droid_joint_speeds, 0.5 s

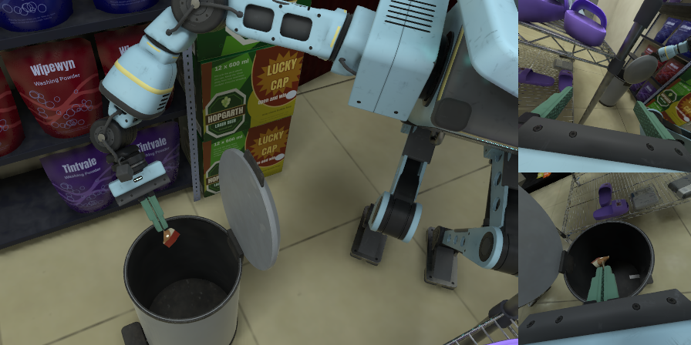R joints 39 99 -50 76 4 59 -125, 414 -590 410, 41 62 -67, 77 -63 -12, 2. L joints 27 27 4 144 83 -64 147, 413 128 539, 34 -90 -27, -89 -40 22, 110. Torso joints 29. Camera 830 -288 1216, -60 -15 -78, -33 94 7

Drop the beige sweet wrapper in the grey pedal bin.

[0.16, -0.06, -0.28, 0.55, 0.74, -0.90, -0.58, 1.00, 0.00, 0.00, 0.00, 0.00, 0.00, 0.00, 0.00, 0.00, 0.000]
